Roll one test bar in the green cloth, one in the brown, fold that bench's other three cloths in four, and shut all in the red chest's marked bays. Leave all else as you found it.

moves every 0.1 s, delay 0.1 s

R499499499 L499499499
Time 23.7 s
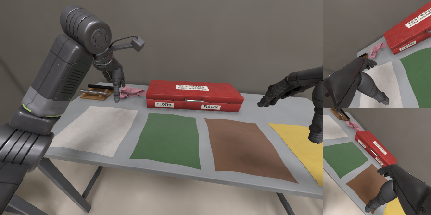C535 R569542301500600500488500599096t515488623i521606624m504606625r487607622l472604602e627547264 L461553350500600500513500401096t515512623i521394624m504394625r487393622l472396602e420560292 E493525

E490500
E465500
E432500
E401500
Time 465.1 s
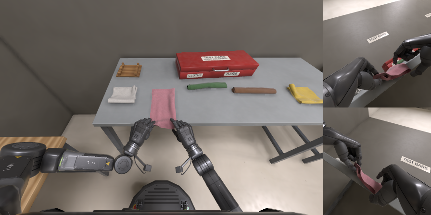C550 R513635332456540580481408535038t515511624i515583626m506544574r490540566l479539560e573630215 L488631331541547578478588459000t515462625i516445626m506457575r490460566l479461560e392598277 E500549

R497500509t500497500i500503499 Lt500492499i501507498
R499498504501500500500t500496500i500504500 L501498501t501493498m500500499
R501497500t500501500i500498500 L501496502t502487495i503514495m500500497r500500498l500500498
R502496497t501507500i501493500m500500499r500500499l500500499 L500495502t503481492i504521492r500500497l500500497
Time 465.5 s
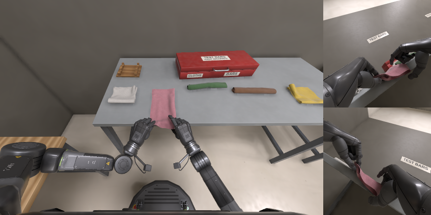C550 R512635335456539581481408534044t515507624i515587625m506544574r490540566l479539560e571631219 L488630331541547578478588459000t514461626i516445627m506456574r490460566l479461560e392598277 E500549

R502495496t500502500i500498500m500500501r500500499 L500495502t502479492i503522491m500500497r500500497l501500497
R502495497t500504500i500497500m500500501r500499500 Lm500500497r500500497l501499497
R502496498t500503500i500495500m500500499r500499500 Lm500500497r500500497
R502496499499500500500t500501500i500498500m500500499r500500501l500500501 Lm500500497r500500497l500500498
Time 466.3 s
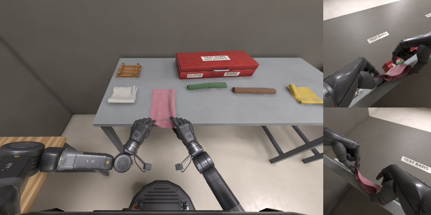C550 R513632332457542580480409537030t515515624i515576625m506544574r490540567l478539560e574630217 L488629332541547578478588459000t516461625i518446626m506456566r490460559l479460553e391597277 E500549

R500497498t500504500i500495500 Lm500499498
R500498499499500499500t500504500i500495500 Lm500499498r500499499l500499499
R501499500499500500500r500500499l501500499 Lm500499499
Rt501509498i501493498m500500498r500500498l501500498 Lr499499499
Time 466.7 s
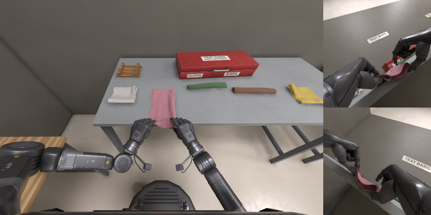C550 R513631332458545578478411539020t515522625i515570625m506544574r490540567l478539560e575630216 L488629332541547578478588459000t516461625i518446626m506455563r490459557l478459551e391597277 E500549

Rt500501500i500499500m500500499r500500499l501500500 Lr499499499
Rt500505499i500495499m500500499r500500499l500500499
Rt499498501i499503501m500500501r500500501l500500501 Lr500499499
hold
Rt500500501i500501501
R499500500t500503500i500498500
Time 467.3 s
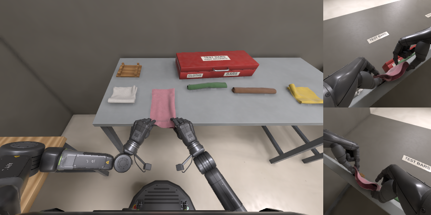C550 R514631332457545578478411540016t515525625i515569625m506543574r490540566l479539560e576630216 L488629332541547578478588459000t516461625i518446626m506455563r490457556l478458551e391597277 E500549

R499500500499500499500t501508498i501492498m500500498r500500498l500500499
R499501500t500505500i500496500m500500501r500501500l500501500
R499500500499500500500t500504500i500497500m500500501r500500501l500500501
R500500500499500500500i499498501r500500501l500500501
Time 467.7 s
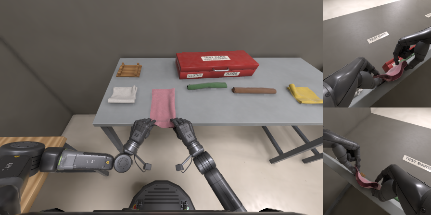C550 R513631331458546578478411540007t515531624i516564625m506543574r490540566l479539559e576630216 L488629332541547578478588459000t516461625i518446626m506455563r490457556l478458551e391597277 E500549

Rt500504500i500496500
R501499501i500496500
R501498501t500504500i501495500
Rt500504500i501495500
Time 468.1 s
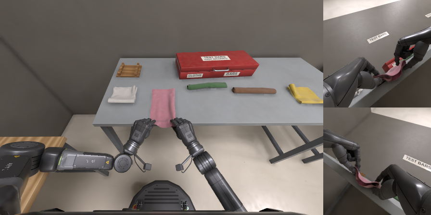C550 R513631331458547578477412541002t515535624i516560625m506543574r490540566l478539560e576630217 L488629332541547578478588459000t516461625i518446626m506455563r490457556l478458551e391597277 E500549

Rt500504500i501495500
Rt499504500i500495500
Rt499504500i500495500
Rt500505500i501494499
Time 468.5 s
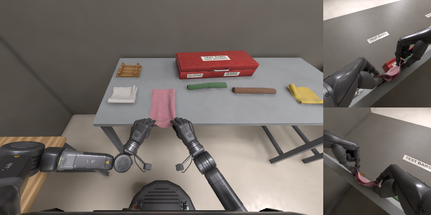C550 R513631331458547578477412541000t515538625i516555626m506543574r490540566l478539560e576630217 L488629332541547578478588459000t516461625i518446626m506455563r490457556l478458551e391597277 E500549

Rt500507499i501492498
Rt501508499
Rt501507498
Rt501512496i502488496m500500498r500500498l501500498
Rm500500497r500500497l501500497
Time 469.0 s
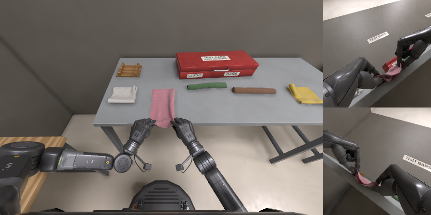C550 R513631331458547578478412541000t514539626i516554626m506543574r490540566l478539560e576630217 L488629332541547578478588459000t516461625i518446626m506455563r490457556l478458551e391597278 E500549

Rm500500497r500500497
Rm500500497r500500497l501500497
R501497502499500500500m500500497r500500497 L500498502499500500500
R502494504498500499500m500500497r500500497l500500498 L500495503498500501500
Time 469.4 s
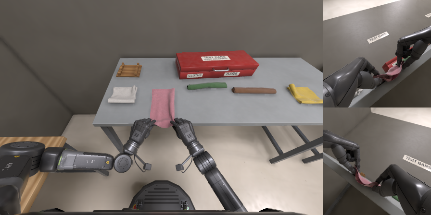C550 R513631331458547578478412541000t514539626i516553626m506544571r490540563l479539557e576630217 L488629332541547578478588459000t516461625i518446626m506455563r490457556l478458551e391597277 E500549

R504490506497500498500t501513496i502488496m500500497r500500497l500500498 L499492506496500502500
R504487509495500497500m500500497l500500498 L499489508495500503500
R503484510494500497500m500500497r500501498l500501498 L500487509494500503500
R503483511494499497500 L500486510494501504500
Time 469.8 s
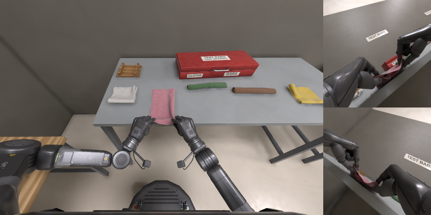C550 R514627333459552575475414545000t514538626i516553626m506544567r490540559l479539554e580629220 L488626334540552576476586454000t516461625i518446626m506455563r490457556l478458551e390594278 E500549

R502482513493499496500i502489496m500501498r499501499l500501499 L500484512493501504500e495481510
R501481515493500496500r499501499l500501499 L500482514493500504500e496479512
R500480517492500496500 L500481517492500504500
R500480519491499495500r500501499l500501499 L500480520491501505500
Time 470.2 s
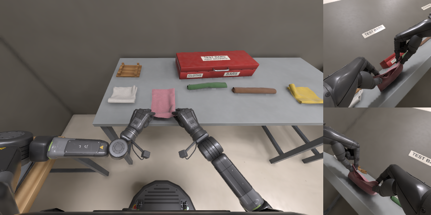C550 R515619339462562568470422555000t514539625i516554626m506545564r490541558l478541552e589627237 L488619339536562569470578445000t516461625i518447626m506455563r490457556l478458551e387585283 E500549

R499480521491499494500i502487496r500501499 L500479522490501505500
R499482522490499494500t502514495i503485495m500500499 L501482522490501505500
R500485522490499494500t502516494i503483494r500501499 L501485522490501506500
R500488522489499494500t502519493i502483493 L501487522489501507500e505467517
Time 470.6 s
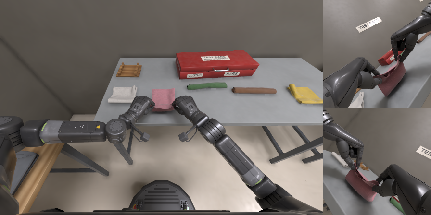C550 R515612347466573559464432563000t515539626i517553626m506545564r490542557l478542551e593622252 L488612347533573560465568436000t516461625i518447626m506455563r490457556l478458551e387576288 E500549

R500489522488499494500t501521492i501482492 L500489522488501507500e507464517
R500490523489499493500t501522491i502480491 L500491522488500507500e509465516
R499491523489499493500 L501492523488500507500e512465516
R499494523489499494500 L500494523489501506500e516467515
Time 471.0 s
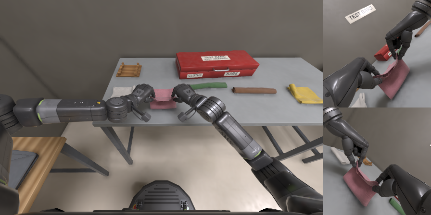C550 R515609356473585546457447573000t515539625i517553626m506545563r490543556l478542551e593614271 L488608356526585546458553426000t516461625i518447626m506455563r490457556l478458551e391562295 E500549

R500499526489499494500t502522492 L500499525489501506500
R499504528490499493500 L500505528489501507500
R500509530490499493500 L501510530489501507500
R500512530490499494500 L500512530490501506500
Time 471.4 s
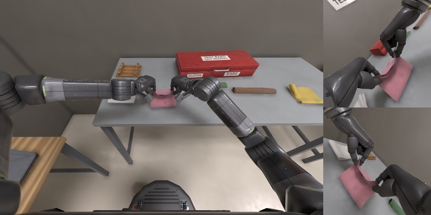C550 R514609367481593530451465580000t515539625i518553626m506545563r490543556l478542551e588605286 L488609367518594531452535420000t516461625i519447626m506455563r490457556l478458551e399549301 E500549

R500512524492499495500 L500511524492501505500e529480513
R500509517495499496500 L499508517495501504500e525484510
R500504508 L499504508497500502500
hold
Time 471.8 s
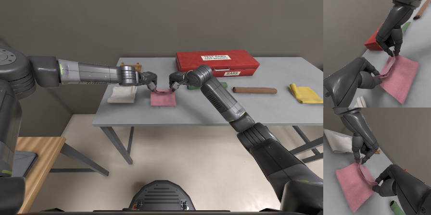C551 R514614377488598518447479582000t515539625i518553626m506545563r490543556l478542551e582599294 L488614377511598519449522417000t516461625i519447626m506455563r490457556l478458551e411540306 E500549

R501500499
hold
hold
R501502503498500499500 L499503503499500501500
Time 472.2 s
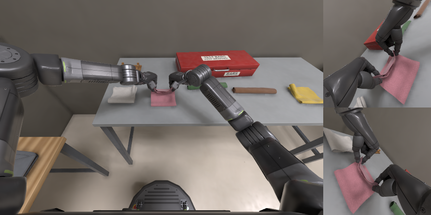C551 R514614378489598518447479582000t515539625i518553626m506545563r490543556l478542551e581599295 L487614378511598518449521417000t516461625i519447626m506455563r490457556l478458551e412539307 E500549

R502505508496501498500 L499506508497500502500e511502505
R502509514495501496500 L499509513495499504500e517507508
R502512517494501495500 L499512517493499505500e520512509
R502512517494501495500 L499513517493499505500e519517508
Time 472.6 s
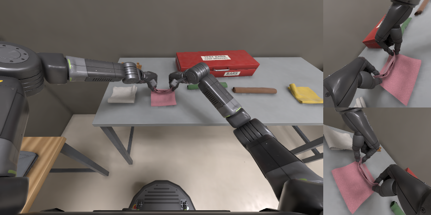C551 R515617382492599513447485584000t515539625i518553626m506545563r490543556l478542551e578596297 L487617382508599513449516415000t516461625i519447626m506455563r490457556l478458551e416540309 E500549

R503513516494501496500 L499514515494499504500
R503511513495501497500 L499512512495499503500
R502513509496500497500 L498513508496500503500
R501511508497500497500 L498512507497500503500
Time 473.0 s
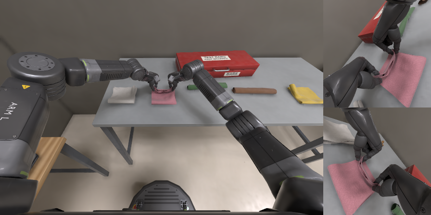C551 R515623388497600503448496585000t515539625i518553626m506545563r490543556l478542551e571592302 L488623388503600504449505414000t516461625i519447626m506455563r490457556l478458551e424548311 E500549

R502511507498501497500 L498511506497500503500
R502508505499500498500 L498509504
R502506502499500499500 L498506502499500501500
R502503500 L497504501
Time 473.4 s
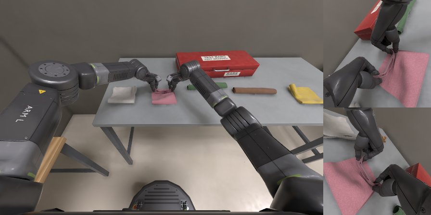C551 R515628391500600499448501585000t515539625i518553626m506545563r490543556l478542551e567589304 L488627391500600499449499414000t516461625i519447626m506455563r490457556l478458551e429553313 E500549

R502502500
R502501500500500499500 L498501499500500501500
hold
Rt502521492i502479491
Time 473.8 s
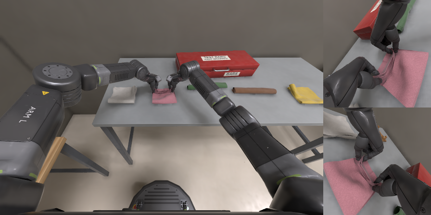C551 R515628392500600499448501585000t515539625i518553626m506545563r490543556l478542551e566589305 L488628392500600499449499414000t516461625i519447626m506455563r490457556l478458551e430554313 E500549

R501500501501500500500t501515494i501485494m500500502r500499502l501499501 L499499501501500500500t501485494i500515494m500501502r500501502l500500501
R500500504503500501500t500507497i499493497m500499507r500497504l501497503 L501499503503500499500t500493497i499507497m500501506r500502506l501502505
R499500506504501502500t500496499i498505499m500499508r500498508l501498507 L503499505504500498500t500504499i498495499m500502508r500503506
R498499506505501503500t501500499i500501499m500500506r500499507 L504499505504500498500t501499499i500499499m500501508r500501507l501502506
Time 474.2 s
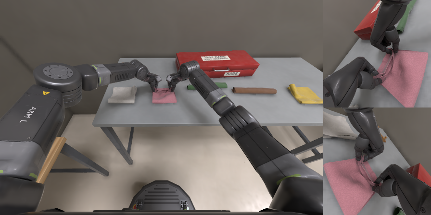C551 R515628393500600501447499585000t514539625i516554626m506544566r490541558l479540553e565589305 L488628393500600501449501414000t514461625i516446626m506456565r490459558l478459553e430555313 E500549

R497498505505500503500t500495499i499506499m500500502l500500504 L504497505505500497500t501505499i499494499m500500503l500501504
R498498503504500502500t500496500i499504500m500500502r500500502 L503497503505499497500t501504500m500500502r500499503l500500502
R498498503504501502500t500491500i499508500m500500502l500500501 L501498503504498498500t500509500i499491500m500499502l500500501
R498497503504502503500t500496501i499504501m500500502 L501498503504498498500t500504500i500496500r500500501
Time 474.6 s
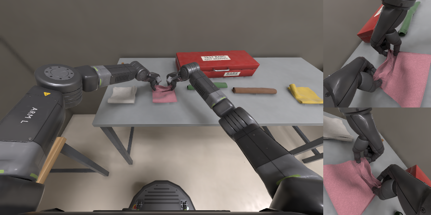C551 R514628396496600507448492585001t515535624i516559625m506544572r490540565l479539559e565590304 L489628395504600507450508414001t515465624i516441625m506457572r490460565l479461559e430555313 E500549

R499497503504502503500t500493500i499508500 L501498503504498498500t500507500i500493500
R500497504505502502500t500498500i500503500 L500497503504498498500t500503500i500497500
R500498505505502502500t500493500i500507500 L500497504505499497500t500508500i499492500
R500498505504502502500t500498500i500502500 L500498505505499497500t500503500i499497500
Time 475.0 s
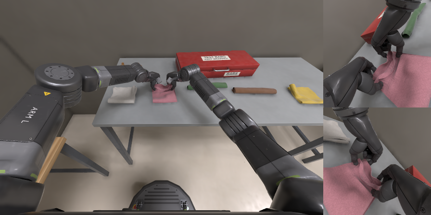C551 R513628398493599513451485586012t515528624i515566625m507544574r490540566l479539559e566592303 L490627398507599513453515413012t515472624i516434625m506456574r490460566l479461559e430555313 E500549

R500498506504501502500t500493500i500507500 L500499506504498498500t500506500i500494500
R500498506505501503500t500498500i500502500 L500498506504498498500t500503500i500497500
R500498505504502503500t501495500i500505500 L499498505504499498500t500504500i500496500
R501497504504502502500 L499497504504499498500
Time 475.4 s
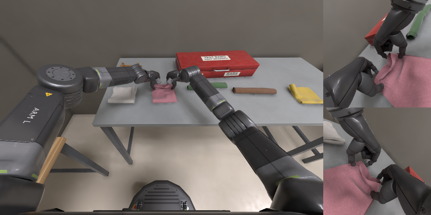C551 R513627401489597520454478586020t515522624i515572625m507544574r490540566l479539559e566593302 L490627401510598520455522413021t515478624i515428625m506456574r490460566l479461559e430556313 E500549

R503492503504502501500t500497500 L497492502504498498500
R506487501503502501500 L494487500503497499500
R509482500503503501500 L491482500503497499500
R511480500502503501500 L490480499503497499500
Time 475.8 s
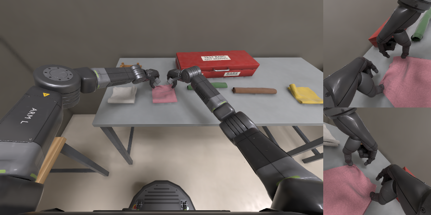C551 R514624403488596525457472586025t515519624i515574625m506544574r490540566l479539559e567594301 L489624403512596525458528413024t515480624i515426625m506456574r490460566l479461559e428555312 E500549

R509482500502502501500 L491482499502498499500
R507486500 L493485499501499499500
R503493499 L496493499
R501497499500501500500
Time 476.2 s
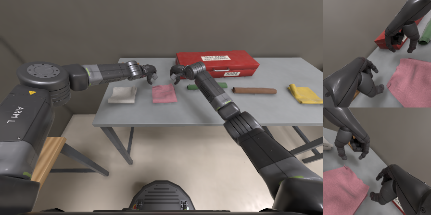C551 R518618404487595528460469586025t515519624i515574625m506544574r490540566l479539559e570593301 L485617404512595528462531413024t515480624i515426625m506456574r490460566l479461559e422552311 E500549

R500498499 L500499498
hold
hold
L500498499
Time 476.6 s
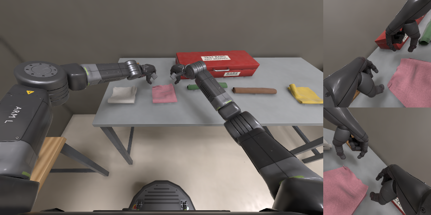C551 R518617404488595528461469587025t515519624i515574625m506544574r490540566l479539559e570593301 L484617403512595528462531413024t515480624i515426625m506456574r490460566l479461559e422552311 E500549

hold
R500499498e503498501
R500498498 Le503498501
hold
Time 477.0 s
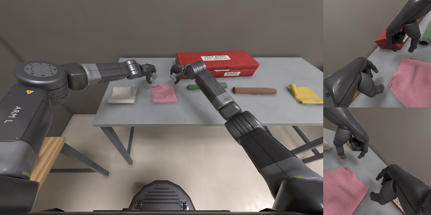C551 R518617404488595528461469587025t515519624i515574625m506544574r490540566l479539559e571593301 L484616403512595528462531413024t515480624i515426625m506456574r490460566l479461559e422552311 E500549

hold
R500499498
hold
R501497497501500501500 L498497496500499500500
R502494493502501501500 L495494492
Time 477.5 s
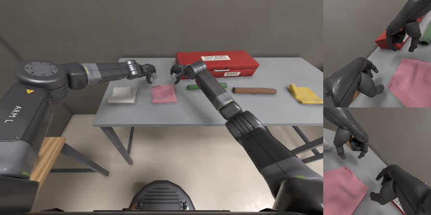C551 R518617403487595528461469587025t515519624i515574625m506544574r490540566l479539559e572592301 L484616403512595528462531413024t515480624i515426625m506456574r490460566l479461559e422551311 E500549

R505491487503503501500 L489489485500498500500
R508488482504504502500 L483484478499497501500
R510485477505505502500 L479480472499496501500
R511484474506505502500 L476480468499496500500e466485484
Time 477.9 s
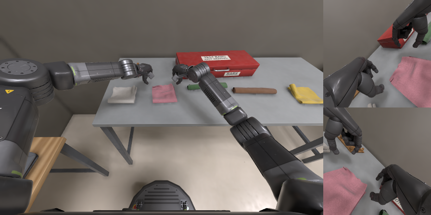C551 R521612398487593534466463586025t515519624i515574625m506544574r490540566l479539559e576596298 L479611396511595528465530411024t515480624i515426625m506456574r490460566l479461559e414549308 E500549

R511486473507505502500 L475482466498496500500
R509489474507505502500 L475486466498496501500
R508492475506505503500i500501500 L477490467498496501500t500502500i500499500
R507496474506506502500 L477494466498496500500
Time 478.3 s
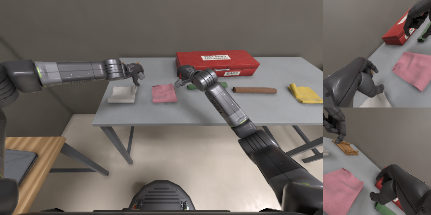C551 R525606387487588545474453584025t515519624i515574625m506544574r490540566l479539559e584603289 L468604382508596527471529409025t515480624i515426625m506456574r490460566l479461559e399543300 E500549

R506497473507506502500t500499500 L476496464498495500500t500503500i500497500e475495479
R506498471508505502500 L474497461498495501500
R506498468508505501500t500498500i500501500 L473497458498495501500t500503500i500497500
R506499467508506501500 L472498455497494501500
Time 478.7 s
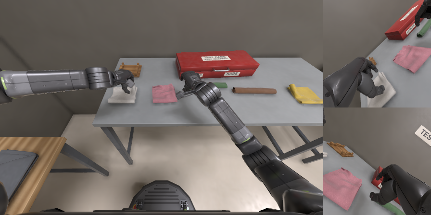C551 R528606376488583555482444581026t515519624i515575625m506544574r490540566l479539559e587612278 L457603367506596526477527406029t515483624i515423625m506456574r490460566l479461559e386542290 E500549

R506498468508506502500t500498500i500502500 L473497455497494501500t500503500i500497500
R505499468508506501500 L473498456497494500500
R504499471508506501500e498515470 L475498459498494500500t501503500i500497500e478502464
R504500472507505501500t500499500i500501500 L476498461498495501500
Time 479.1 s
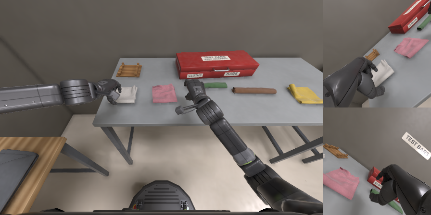C550 R531605362492575566491434574029t515517624i515577625m506544574r490540566l479539559e588620265 L445602348504597524486524404033t515486624i515420625m506456574r490460566l479461559e374544276 E500549

R504500476506505500500t500498500i500501500 L479499465497495501500t500503500i500498500
R504500480506504500500 L482500470497496501500
R503500484504503500500i500502500 L487500478498497500500t500503500i500498500
R502500490503502500500 L492500485499498500500
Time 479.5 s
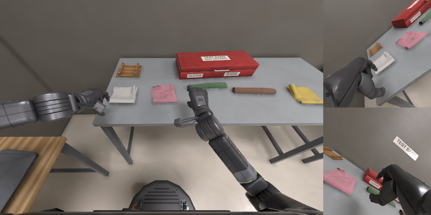C550 R533605353496568573496427568031t515515624i515578625m506544574r490540566l479539559e587625253 L436602334502598522492522403037t515489624i515418625m506456574r490460566l479461559e367546261 E500549

R501500495i500501500 L496499492
hold
L501499500
hold
